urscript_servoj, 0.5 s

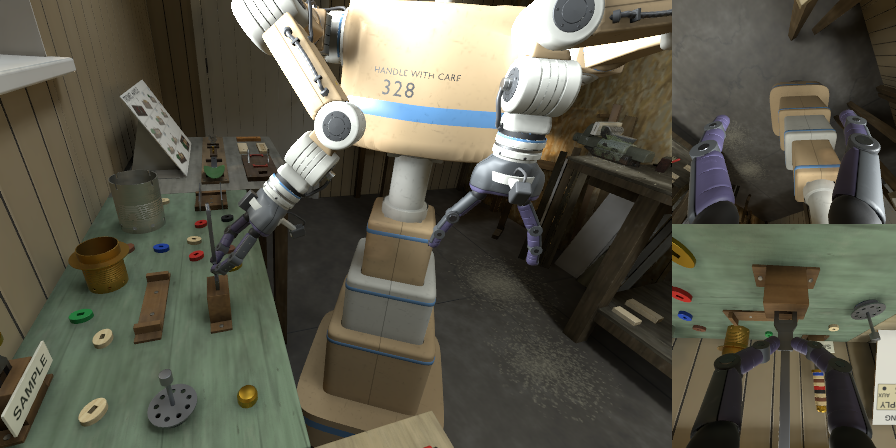R joints 100 0 -139 90 -77 -15 150, 465 -303 114, 37 -56 -74, 84 54 2, 11, tips 0 -12 145, 0 15 146. L joints 106 10 -105 92 -77 14 -98, 392 118 189, 0 0 -100, 0 -100 0, 126, tips 0 75 146, 0 -74 147. Torso joints 550. Base. Camera 875 -28 454, -86 -16 -48, -23 97 8
servoj([1.7412, -0.0082, -2.4213, 1.5752, -1.3473, -0.2561, 2.6264]) # right
rq_move(232) # right
set_thumb([0.000, -0.012, 0.145]) # right
set_index([0.000, 0.015, 0.146]) # right
servoj([1.8472, 0.1668, -1.8399, 1.6108, -1.3363, 0.2495, -1.7033]) # left
rq_move(0) # left
set_thumb([0.000, 0.075, 0.146]) # left
set_index([0.000, -0.074, 0.147]) # left
set_torso([0.550])
set_base([0.000, 0.000, 0.0000])

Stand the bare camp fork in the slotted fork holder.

servoj([1.7475, 0.0158, -2.4139, 1.5829, -1.3244, -0.2541, 2.6058]) # right
rq_move(255) # right
set_thumb([0.000, 0.001, 0.141]) # right
set_index([0.000, -0.007, 0.136]) # right
set_base([0.000, 0.000, -0.0001])
